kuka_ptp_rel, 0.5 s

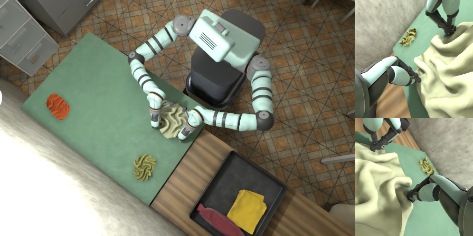R joints 94 46 -47 98 83 -98 73, 668 -53 15, 1 0 -100, 93 37 2, 0, tips 12 42 104, 18 38 104, 4 38 105. L joints 132 60 -101 109 87 -73 104, 642 93 15, 1 0 -100, -100 6 -1, 0, tips 10 -42 103, 17 -33 102, 2 -43 106. Torso joints 38. Base. Camera 823 202 1245, -20 -15 -97, -57 82 -1

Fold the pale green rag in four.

R: PTP_REL {A1 1.19, A2 0.39, A3 0.09, A4 0.19, A5 1.51, A6 -1.36, A7 1.20}
L: PTP_REL {A1 0.88, A2 0.51, A3 0.41, A4 -0.09, A5 1.51, A6 -0.56, A7 -0.87}
L: GRIP(0.2)
